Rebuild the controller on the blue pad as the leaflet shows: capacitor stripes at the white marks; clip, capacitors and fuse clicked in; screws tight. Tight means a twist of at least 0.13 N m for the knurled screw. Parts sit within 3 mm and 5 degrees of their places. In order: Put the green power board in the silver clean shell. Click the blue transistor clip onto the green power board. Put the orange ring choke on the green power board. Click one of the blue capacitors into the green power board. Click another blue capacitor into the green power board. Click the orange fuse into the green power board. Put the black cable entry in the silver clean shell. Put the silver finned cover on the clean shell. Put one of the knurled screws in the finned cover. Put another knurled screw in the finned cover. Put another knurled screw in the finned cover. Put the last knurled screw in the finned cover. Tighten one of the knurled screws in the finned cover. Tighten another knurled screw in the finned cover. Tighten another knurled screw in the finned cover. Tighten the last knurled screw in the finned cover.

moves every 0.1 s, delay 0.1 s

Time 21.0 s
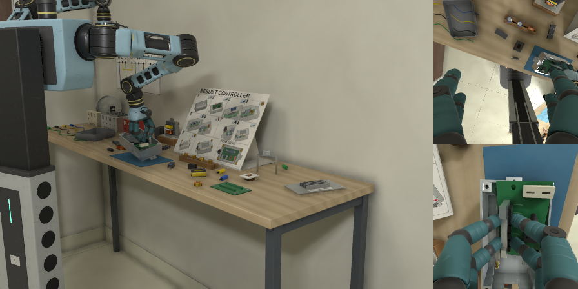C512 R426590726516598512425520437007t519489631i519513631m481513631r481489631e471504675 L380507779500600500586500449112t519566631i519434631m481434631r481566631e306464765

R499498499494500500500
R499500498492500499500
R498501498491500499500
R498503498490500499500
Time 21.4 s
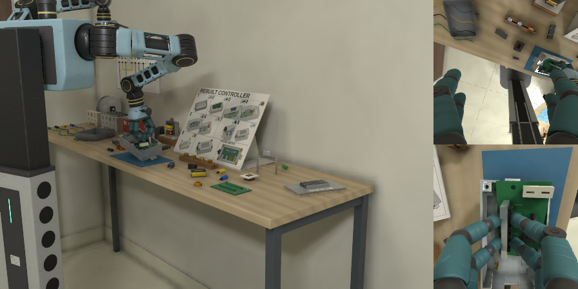C512 R426590725517599504425515435007t519490631i519513631m481513631r481489631e470504677 L380507779500600500586500449112t519566631i519434631m481434631r481566631e306464765

R498503498490500499500
R498504498490499499500
R498505498490499499500
R498505498490500499500
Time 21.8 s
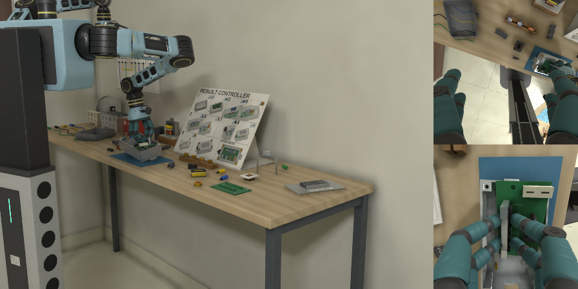C512 R425592725518598492426508434007t519490631i519513631m481513631r481489631e467505682 L380507779500600500586500449112t519566631i519434631m481434631r481566631e306464765

R498505498489500499500
R498505499490500499500
R498505499490500500500
R497505499491500500500
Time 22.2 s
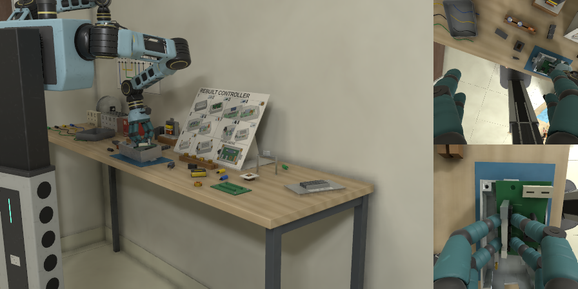C512 R425594724519596481426502433007t519490631i519513631m481513631r481489631e463507686 L380507779500600500586500449112t519566631i519434631m481434631r481566631e306464765

R498505498493500500500
R499505498
R499505498498499500500
Rt500509497i500483492r500516492
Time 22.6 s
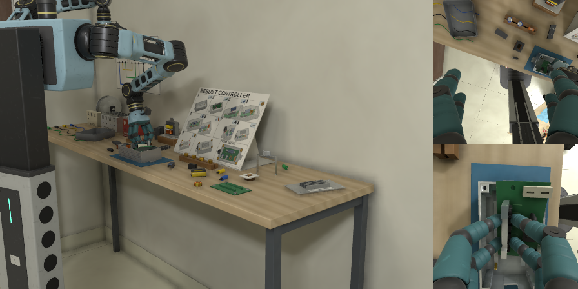C512 R425596724519594473426496433007t519490631i519513631m481512631r481489631e460509689 L380507779500600500586500449112t519566631i519434631m481434631r481566631e306464765

R499503499
hold
R499501499
hold
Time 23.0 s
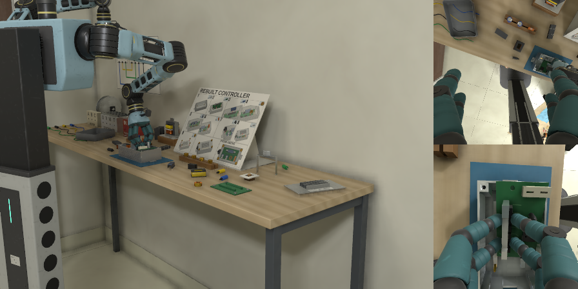C512 R425597724519594472426495433007t519490631i519514631m481512631r481489630e460509689 L380507779500600500586500449112t519566631i519434631m481434631r481566631e306464765

hold
R500498499
R500497499
R500495499
R500495499e498494504
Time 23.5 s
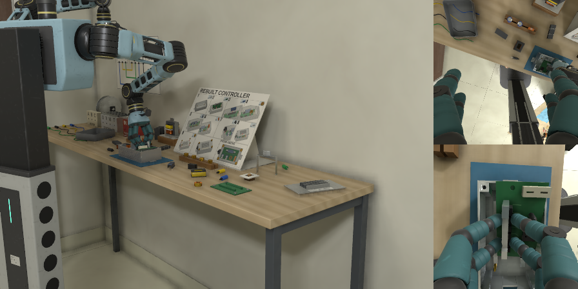C512 R425597724519594472426495433007t519490631i519514631m481512631r481489630e460509689 L380507779500600500586500449112t519566631i519434631m481434631r481566631e306464765

Re498496503
R499497499i500482491m500484492r500515493
hold
hold
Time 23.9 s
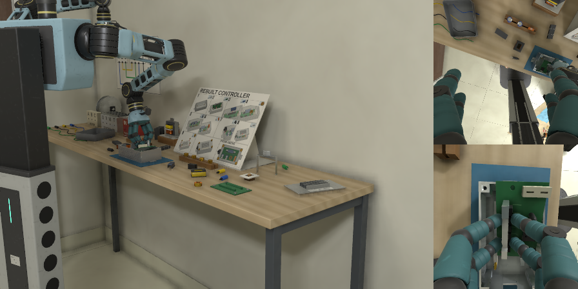C512 R425596724519594472426495433007t519490631i519514631m481512631r481489630e460508690 L380507779500600500586500449112t519566631i519434631m481434631r481566631e306464765

hold
R500498501502500501500
R499496503504500502500
R499494505508500504500
R499494507511499505500
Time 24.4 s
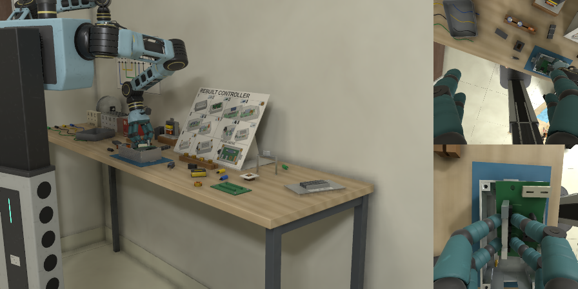C512 R424595725518595475426496433007t519490631i519513631m481512631r481489630e461508689 L380507779500600500586500449112t519566631i519434631m481434631r481566631e306464765

R499495507514499506500
R500498505514500507500
R500500503514500508500
R500502501514500509500
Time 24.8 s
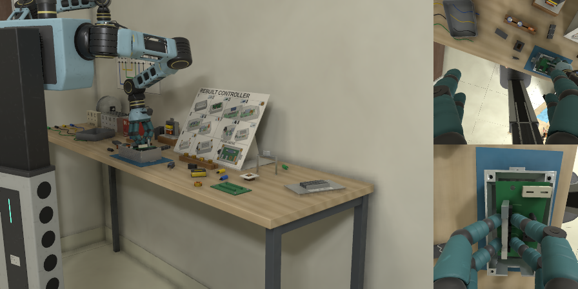C512 R424594727513598488427501432007t519490631i519513631m481512631r481489630e465506684 L380507779500600500586500449112t519566631i519434631m481434631r481566631e306464765

R500502500512500508500
R500502498509500507500
hold
hold
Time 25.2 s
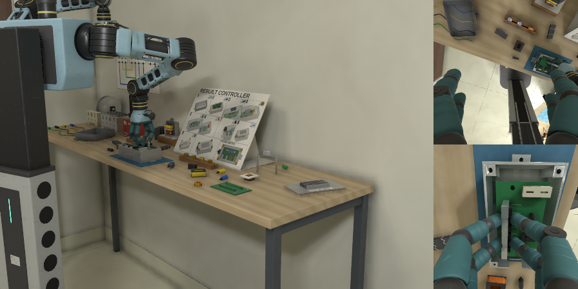C512 R424595728503600502427504432007t519490631i519513631m481512631r481489630e469507677 L380507779500600500586500449112t519566631i519434631m481434631r481566631e306464765

hold
hold
R500501500
R500503500501500499500t500508496i500482491r500514494
R500506499
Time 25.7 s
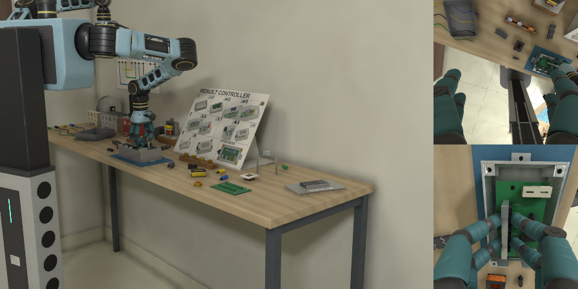C512 R424595728502600503427504432007t519490631i519513631m481512631r481489630e470507676 L380507779500600500586500449112t519566631i519434631m481434631r481566631e306464765

R499507499501501498500
R499506499
R499505499501500498500
R499505499503500497500
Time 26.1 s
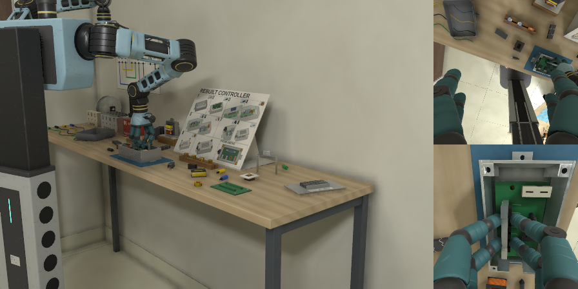C512 R424597728504600504426505433007t519490631i519513631m481512631r481489630e469508676 L380507779500600500586500449112t519566631i519434631m481434631r481566631e306464765

R498504498505500495500
R497504497507500493500
R497504497508500492500
R497503497507500493500
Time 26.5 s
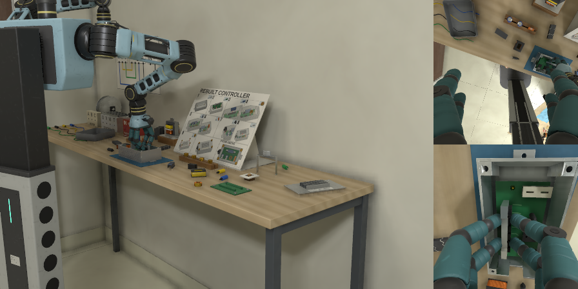C512 R424599728509599509427512433007t519490631i519513631m481512630r481489631e469509677 L380507779500600500586500449112t519566631i519434631m481434631r481566631e306464765

R498502498505500495500
R498501498503500497500
hold
hold
